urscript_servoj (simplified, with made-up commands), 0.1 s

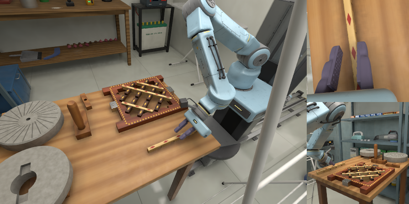R joints 19 59 58 122 -154 75 -78, 597 167 42, 76 0 -65, 0 -100 0, 23. Torso joints 465. Base. Camera 854 411 492, -36 -63 -68, -89 45 6
servoj([0.3265, 1.0233, 1.0194, 2.1366, -2.6836, 1.3161, -1.3640])
rq_move(172)
set_torso([0.465])
set_base([0.000, 0.000, 0.0000])

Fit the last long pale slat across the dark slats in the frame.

servoj([0.3160, 1.0531, 0.9994, 2.1345, -2.7224, 1.3327, -1.3508])
